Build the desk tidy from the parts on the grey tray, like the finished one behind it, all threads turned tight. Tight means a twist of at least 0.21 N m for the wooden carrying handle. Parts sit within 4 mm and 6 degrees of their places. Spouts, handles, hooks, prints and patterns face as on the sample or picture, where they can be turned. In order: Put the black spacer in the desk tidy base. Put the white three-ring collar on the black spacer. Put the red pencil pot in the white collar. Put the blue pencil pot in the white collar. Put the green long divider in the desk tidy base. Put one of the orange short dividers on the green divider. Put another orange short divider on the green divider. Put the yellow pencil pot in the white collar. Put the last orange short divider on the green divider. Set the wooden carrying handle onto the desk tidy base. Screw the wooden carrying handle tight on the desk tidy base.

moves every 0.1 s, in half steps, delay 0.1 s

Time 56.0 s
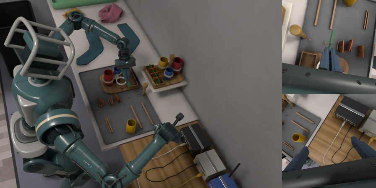C551 R562775414519586546592500460110e503773354 L515809527518588456407501463003e434753576

L523562581
L522566574
L516554557
L511534537501502499500
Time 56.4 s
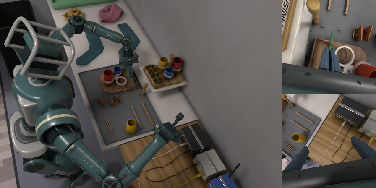C551 R562775414519586546592500460110e503773354 L520822544518588456407501463003e436760575

L505516517
L501504504500500500500
L500500500
hold
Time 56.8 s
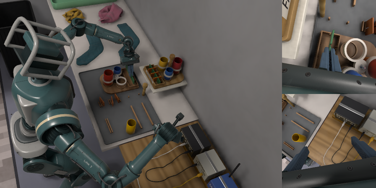C551 R562775414519586546592500460110e503773354 L521825547518588457407501464003e437761575

hold
L500504500
L500510500
L501514499
L501512499
